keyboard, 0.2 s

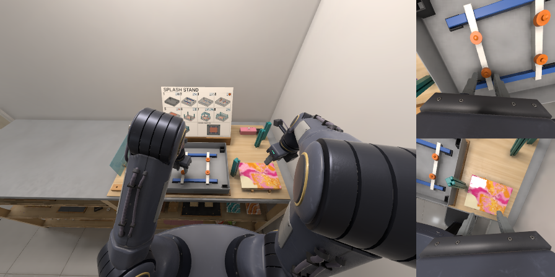R 273 490 333, -5 98 17, 93 -1 37, 50. L -141 662 386, 0 100 1, 93 0 -36, 36. Base. Head 0 47. Camera 730, 0 73 68, 100 0 0

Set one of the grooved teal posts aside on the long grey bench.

R> a38 f14 w16 k3 q4 l1 L> a20 r36 s8 i2 q1
